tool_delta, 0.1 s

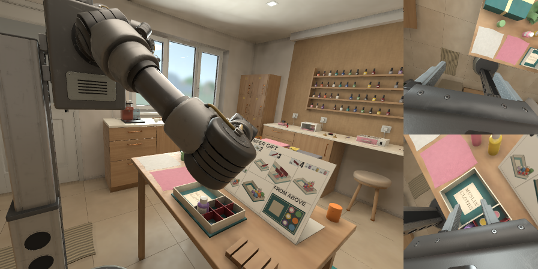R 55 328 685, -18 83 53, 97 5 25, 45. L -364 -62 1231, 0 100 0, 61 0 -80, 110. Base. Camera 466, 2 22 97, 100 -8 0

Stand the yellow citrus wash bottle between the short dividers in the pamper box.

R528513516490496515500 L500500500
